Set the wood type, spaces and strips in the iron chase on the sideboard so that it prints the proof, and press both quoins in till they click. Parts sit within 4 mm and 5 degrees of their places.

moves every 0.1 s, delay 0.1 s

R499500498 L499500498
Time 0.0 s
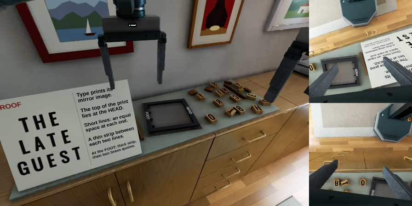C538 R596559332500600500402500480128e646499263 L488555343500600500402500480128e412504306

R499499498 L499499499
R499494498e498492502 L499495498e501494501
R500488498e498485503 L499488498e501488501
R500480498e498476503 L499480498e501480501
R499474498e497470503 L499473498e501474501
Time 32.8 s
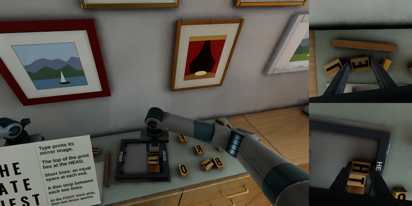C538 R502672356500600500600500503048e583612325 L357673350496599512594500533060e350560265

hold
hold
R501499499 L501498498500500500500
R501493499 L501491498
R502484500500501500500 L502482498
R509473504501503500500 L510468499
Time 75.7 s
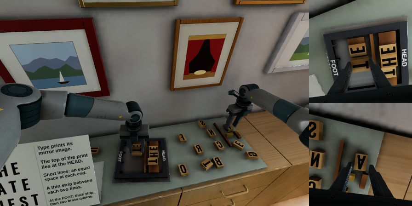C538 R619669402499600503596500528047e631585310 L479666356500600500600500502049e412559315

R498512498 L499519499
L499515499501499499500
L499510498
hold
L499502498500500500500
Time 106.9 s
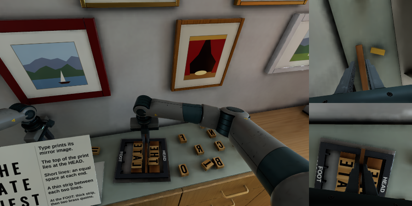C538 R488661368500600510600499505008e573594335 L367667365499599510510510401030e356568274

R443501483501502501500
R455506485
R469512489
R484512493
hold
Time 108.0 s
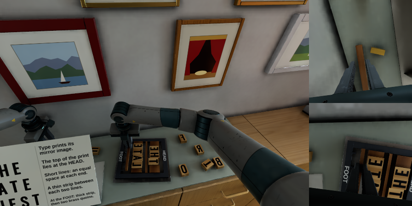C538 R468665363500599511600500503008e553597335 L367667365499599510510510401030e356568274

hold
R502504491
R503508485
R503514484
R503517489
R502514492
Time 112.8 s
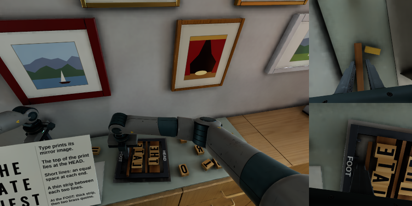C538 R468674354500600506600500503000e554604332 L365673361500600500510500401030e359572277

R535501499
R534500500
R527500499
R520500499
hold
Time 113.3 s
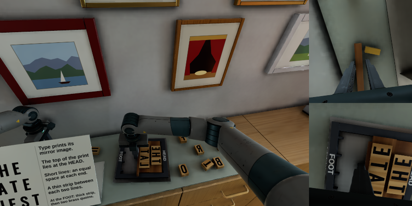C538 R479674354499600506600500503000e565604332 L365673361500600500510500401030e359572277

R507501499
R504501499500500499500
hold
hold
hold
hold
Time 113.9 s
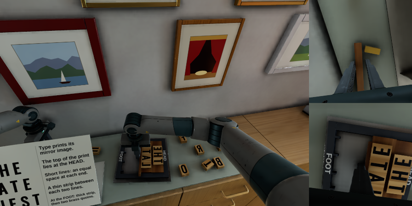C538 R480674354499600506600500503000e566604332 L365673361500600500510500401030e359572277

L502499499
hold
hold
hold
L502499498500500501481
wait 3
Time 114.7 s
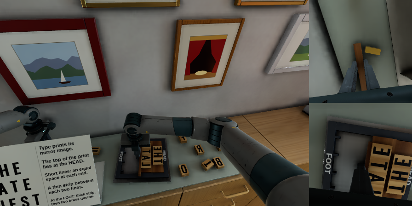C538 R480674354499600506600500503000e566604332 L365673361500600500510500401019e360572277

R503500499 L502497498500500500500
R501499499 L502491498
R499496498 L503481499
R498488498 L510467500500497500500
R501479498500501500500 L519459501500494500500
R512467497500504500500 L532466502500490500500
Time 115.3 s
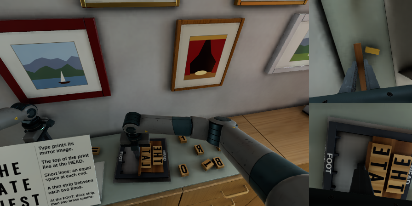C538 R480672354500600506600500503000e565603332 L366667361500600500511500401019e358570276

R527462495500509501510 L543477503501487500500
R548470493499516501507 L550490504501485500500
R563484491498521501500 L554495505501485500500
R573495490498524501504 L555498505500484500500e530505534
R577501489498525501512 L554499504500484499500
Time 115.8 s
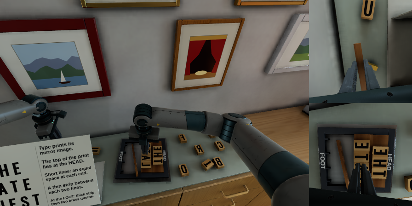C538 R493662352499600506599501486006e576600333 L383660363500600501528501404019e360565279

R578503488498526500500 L554500504500484499500
R578503488498526500506 L553499504501484499500
R578504488498526500500 L554500504501484499500
R578504488498526500507 L554500505501484499500
R578504489498526500500 L554500505501484499500
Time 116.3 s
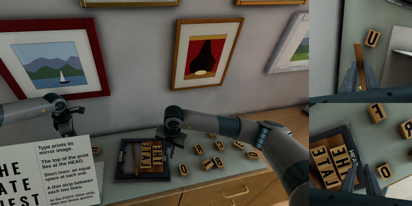C538 R525662348500600503587502451029e609600321 L404660366501600502550501414019e367564287

R578503489498526500506e557488467 L554500505501484500500
R578503489498526500500e555484465 L554500504501483500500
R577503489499526500506e552482464 L554500504501483499500
R575504488499526500500e547481464 L554500504500483499500
R569505490499524500507 L553500504501483499500
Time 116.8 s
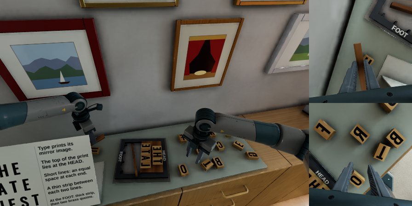C538 R554664344500600501565501424041e633594305 L425660368501600503568501427019e376565296

R552510492499518500500 L554499502500481499500
R534514494499511500500 L554500500501478499500
R517512496 L555500496501475499500
L555501492501471499500
R502503499500501499500 L554501487500467499500e542508523
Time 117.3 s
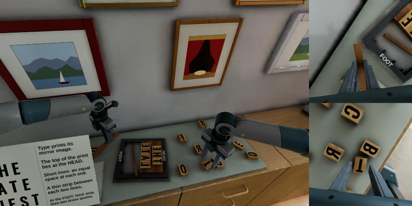C538 R567667343499600500552500415048e642590296 L443660369501600504584501446019e385566302

L553501483500464499500
L550501481500462499500
L546502481500464500500
L534508484500472500500
L521513489500482500500
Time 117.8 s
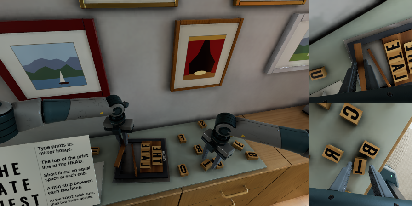C538 R568668343500600500552500414048e642590296 L463660363500600504600500490019e395567308

hold
L503508496
R499500498
L500501498
hold
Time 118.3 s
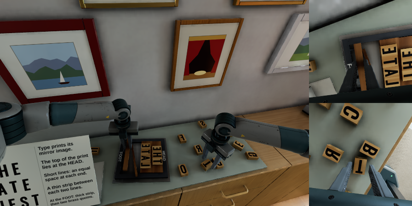C538 R568668343500600500552500414048e642590296 L467664362500600504600500502019e399570309

hold
R498506498 L498505497
R496511498 L497510496
R496516498 L497515496500499500500
R497517499 L498516496
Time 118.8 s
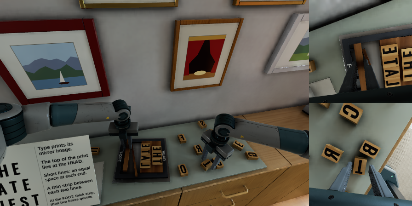C538 R567670342500600500552500414048e641591296 L466665362500600504600500501019e399570309

R498513499 L499513495
L500507493
hold
L500501495
L500503495499500500500
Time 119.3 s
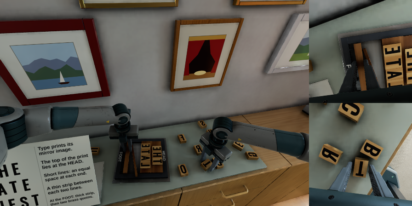C538 R567673343500600500552500414048e641593296 L466669361500600505600500502019e399573309

L500504495498500500500
L500506496497500500500
L500507496
L499508496497500500500
L498508497497500500500
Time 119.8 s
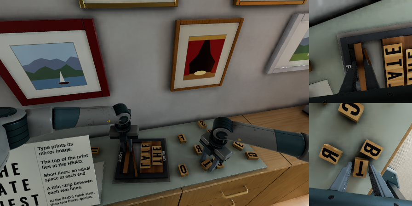C538 R567673342500600500552500414048e641593296 L466670361500600503600500502019e400573309

L496507497
L493507497
hold
L493507497
hold
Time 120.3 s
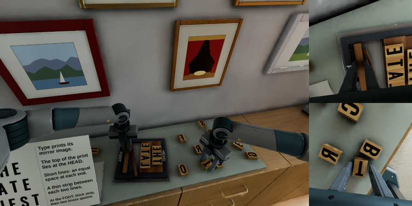C538 R567673343500600500552500414048e640593296 L465671361501600501600499502019e399575309

L497507497
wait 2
L499504497
L499502497
L499501497
L499499497
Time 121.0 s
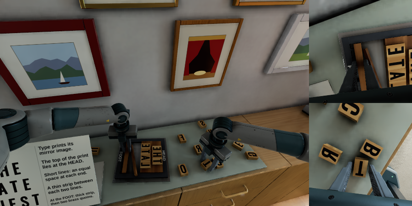C538 R567673343500600500552500414048e640593296 L465671361501600501600499502019e399574309

L499498497
L499497497
L499496497
L499496497
hold
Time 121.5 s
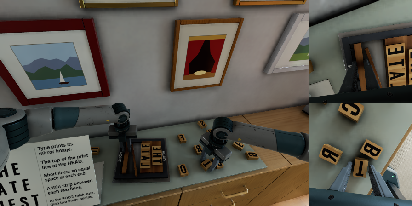C538 R567673343500600500552500414048e641593296 L465670361500600500600500502019e400574309

hold
hold
L499503497
L499507497
L499509497
L498510497
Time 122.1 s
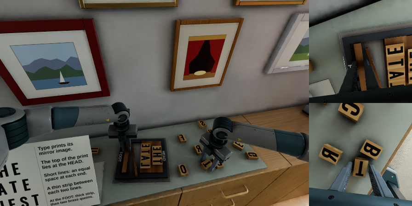C538 R567673343500600500552500414048e641593296 L465670361500600500600500502019e400574309

L498507497
hold
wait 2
L499500497500500500500
hold
hold
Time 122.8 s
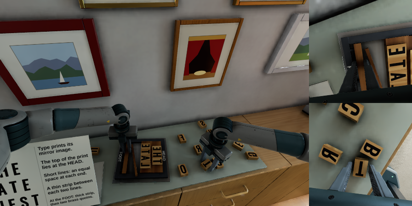C538 R567673342500600500552500414048e640593296 L465672361500600500600500502019e400575309

hold
L499500497500500500510
L499500497500500500506
hold
hold
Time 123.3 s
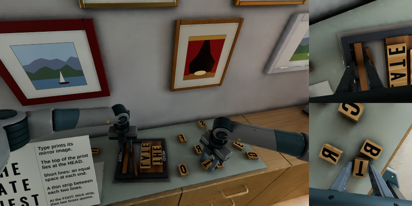C538 R567673342500600500552500414048e641593296 L465672360500600500600500502025e399575308

L499500499
L499495499
L499487498
L504483493499497500500
L511483486498494500500
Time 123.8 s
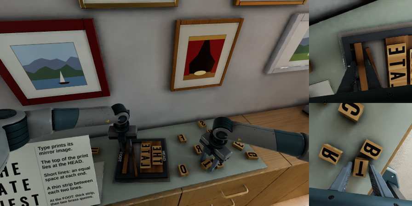C538 R567673343500600500552500414048e641593296 L464671361500600500600500502025e399574309

L520488478496489500500
L526493473495487500500
L526497473495486500500
L522499476495488500500
L515500483497491500500
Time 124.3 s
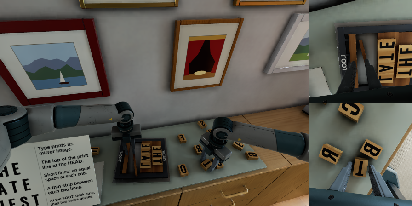C538 R567673343500600500552500414048e640593296 L472666353501600495599500517025e402573310

L508500489
hold
hold
hold
hold
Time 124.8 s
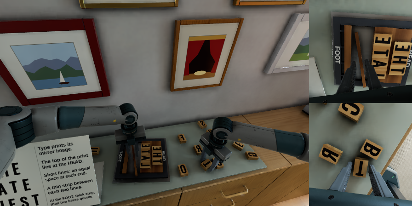C538 R567673343500600500552500414048e640593296 L475666350501600493597500522025e403573310

hold
hold
L498501497
L497501497
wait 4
L501507498
L502513498500501499500
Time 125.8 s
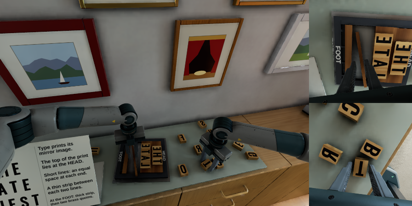C538 R567673343500600500552500414048e641593296 L475666350501600493597500522025e403574310

L503519498
L502519498
L501514498
hold
hold
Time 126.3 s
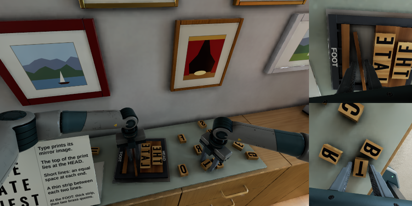C538 R567673343500600500552500414048e641593296 L475672350502600493598500522025e404577310

hold
L499501498
hold
L499501498500500500475
hold
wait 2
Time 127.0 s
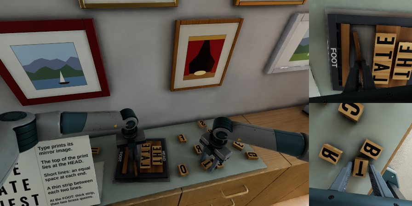C538 R567673343500600500552500414048e641593296 L475672350502600493598499522009e404578310

L500499498
L500497499500501500500
L500494500500502500500
L501494501501505500500
L502496503501509500500
L503498503502511500500
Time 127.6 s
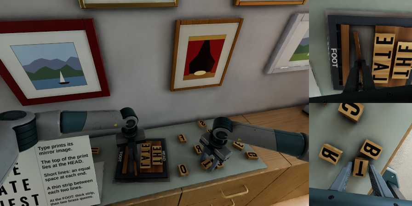C538 R567673343500600500552500414048e641593296 L476671350502600493598499519008e404577310

L503499504502512501500
L503500504502512501500
L503500504502511500500
hold
hold
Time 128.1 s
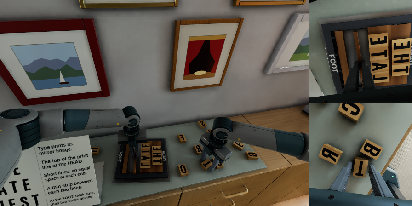C538 R567673343500600500552500414048e640593296 L477671352500600495600500505008e406576311

hold
hold
hold
L499501501500500501500
L499501503
hold
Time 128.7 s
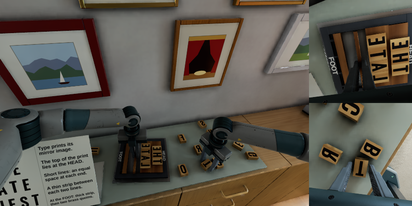C538 R567673343500600500552500414048e641593296 L477671353501600495600499502008e406576311

L499501501501500501500
L500502499
L500504499502500500500
L500505499503500500500
L499507498503500500500
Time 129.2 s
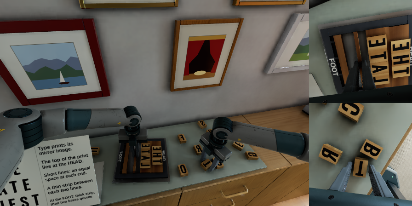C538 R567673343500600500552500414048e640593296 L477671354500600496600500502008e408576312

L499508498503500500500
L499509497503500500500
hold
hold
hold
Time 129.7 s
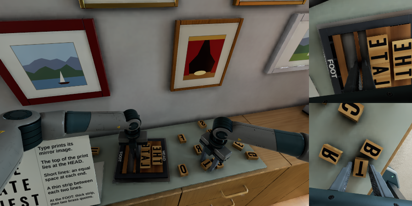C538 R567673343500600500552500414048e640593296 L477674354500600500600500502008e407578311

hold
L500501497500500500510
L499501498500500500505
L499499498
L499491498
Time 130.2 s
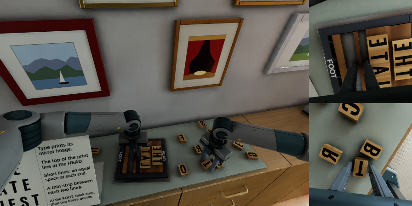C538 R567673343500600500552500414048e640593296 L477674354500600500600500502017e407578311

L499484498
L497481498
L493484498
L486490498
L482496498500500500487
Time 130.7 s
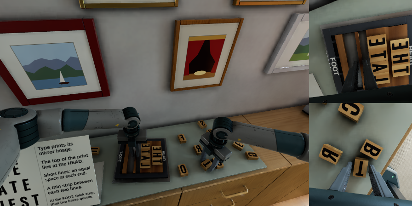C538 R567673343500600500552500414048e640593296 L476669354500600500600500502013e405575311

L484500498
L489503498e502505500
L496506498e508506502
L498509498
L500512498
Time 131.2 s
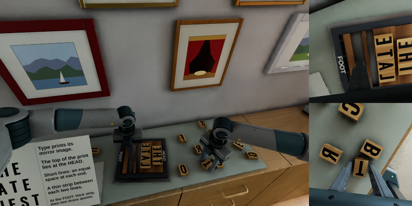C538 R567673343500600500552500414048e641593296 L472669354500600500600500502000e402574310

L500514498
L499514498
L500512498
L505508498
L512505498
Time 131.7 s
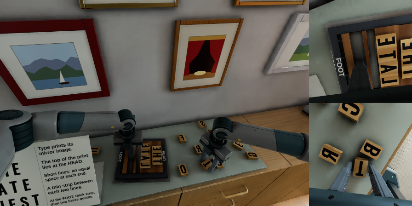C538 R567674343500600500552500414048e641593296 L472674354500600500600500502000e403577310

L517502498
L519501499
L517501499
L513501498
L508500498
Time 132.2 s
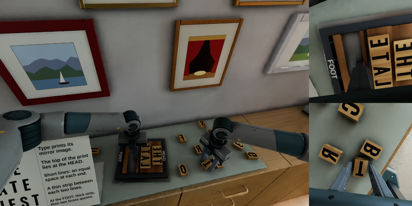C538 R567674343500600500552500414048e640593296 L478675354500600500600500502000e408578311

hold
hold
hold
hold
hold
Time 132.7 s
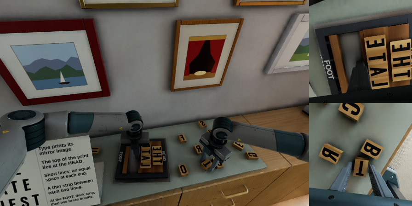C538 R567674343500600500552500414048e641593296 L479675354500600500600500502000e409578312

R500500498500500500479
hold
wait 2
R500496499 L500499498
R500489499 L497498498
R496476500501497500500 L496493498
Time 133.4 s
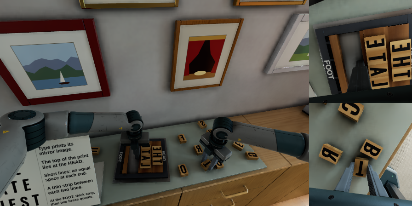C538 R567673342500600500552500414034e641593296 L479675354499600500600501502000e409578312

R489463502501491500500 L496485498500500500500
R477461505500482500500 L490474499
R464471509500472500500 L479463501
R454485511499465499500 L461464504501501500510
R448495514500460499500 L442476506502501500508
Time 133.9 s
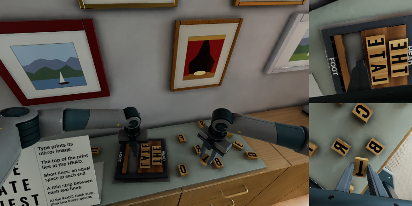C538 R562662344500600500564501423034e638590300 L476668354500600500600500502000e405574311

R446499514500458499500 L427490508503502500510
R445500514501457500500 L419499509e455498477
R446500514501457500500 L416503510503502500513
R447500515501457501500 L416504510
R447501515500457500500 L417505510503501500514
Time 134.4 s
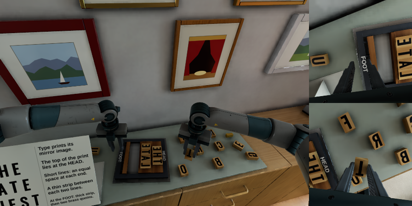C538 R541661351501600500596500473034e619595316 L448663358500600504600500500034e383568300

R446500515500457500500e442500536 L419505510503501500500
R446501514500457500500 L431508508503501501514
R446500514501457500500 L450513505502501501500
R446500514501457501500 L471514502
R447500514500457501500 L487511500
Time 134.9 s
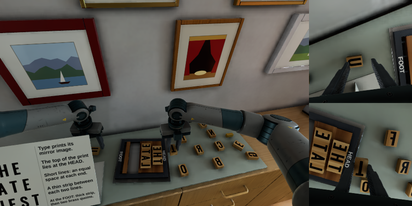C538 R523661356501600500597499524034e604594326 L423665362500600507600500498062e372568291

R448501514500457500500
R448500515500457500500
R447500515501457500500 L500501498
R447500515501457501500
R446500514501457501500
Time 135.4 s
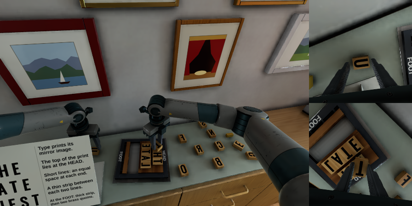C538 R502661362501600500569500572034e585592334 L420667362500600507600500498062e370570290

R447500514500457500500
R448500513500458500500
R450501513500459500500
R458504511501466501500
R471510507501475501500
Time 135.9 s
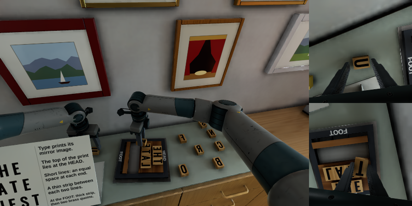C538 R482661368501600499520500598034e564588338 L420668362500600507600500498062e371570290

R483512503
R493510500
R498506499500497500500
hold
R501501499
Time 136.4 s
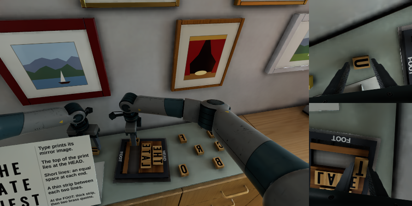C538 R474664371500600500498500600034e556588338 L420668362500600507600500498062e371570290

hold
hold
R502504499
R503507499
R503511498
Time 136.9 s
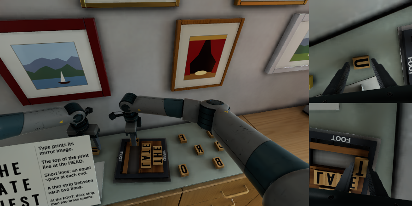C538 R474665371500600500497500600034e556588338 L420668362500600507600500498062e371570290

R502513498
R500512498
R498511498
R497511498
R498511498
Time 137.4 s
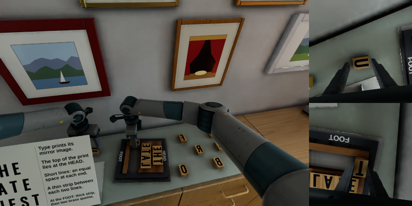C538 R474670371500600500497500600034e555590337 L420668362500600507600500498062e371570290

hold
R501505498
hold
R501501498
hold
